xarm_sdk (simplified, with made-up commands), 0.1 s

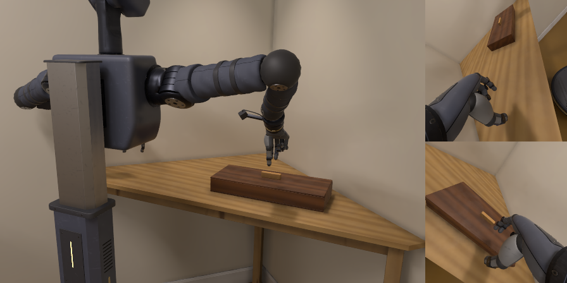R 357 -436 180, 0 0 -100, 100 6 0, 66, tips 15 6 124, 24 87 125, 6 88 125, -10 40 66, -21 39 60. L 414 193 129, 0 0 -100, -46 89 1, 40, tips 15 -9 125, 15 -84 125, 7 -43 74, -10 -40 66, -21 -39 60. Base. Camera -895 -743 550, 89 38 -24, 40 -92 1
right.set_servo_cartesian([356.8, -436.5, 179.6, 179.8, 0.2, 93.6])
right.set_gripper_position(586)
right.move_thumb(14.8, 6.2, 124.4)
right.move_index(23.5, 87.3, 125.1)
right.move_middle(6.4, 87.6, 125.2)
right.move_ring(-10.1, 40.1, 65.9)
right.move_little(-21.1, 38.7, 59.6)
left.set_servo_cartesian([413.8, 192.6, 128.7, 179.7, 0.0, -152.3])
left.set_gripper_position(352)
left.move_thumb(15.0, -9.0, 124.9)
left.move_index(15.0, -84.4, 125.3)
left.move_middle(6.5, -43.1, 73.9)
left.move_ring(-9.8, -40.1, 66.0)
left.move_little(-21.1, -38.9, 59.5)
base.move(0.0, 0.0, 0.0)

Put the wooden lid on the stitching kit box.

right.set_servo_cartesian([334.9, -442.0, 181.5, 179.8, 0.0, 94.6])
right.set_gripper_position(613)
right.move_thumb(14.8, 4.5, 124.4)
right.move_index(23.5, 88.6, 125.1)
right.move_middle(6.4, 89.0, 125.2)
right.move_ring(-10.2, 40.1, 65.9)
right.move_little(-20.7, 38.6, 59.7)
left.set_servo_cartesian([413.9, 192.7, 128.6, 179.7, 0.0, -152.3])
left.set_gripper_position(349)
left.move_index(15.2, -84.1, 125.3)
left.move_middle(6.5, -43.1, 74.0)
left.move_ring(-9.9, -40.2, 65.6)
left.move_little(-20.8, -38.8, 59.5)
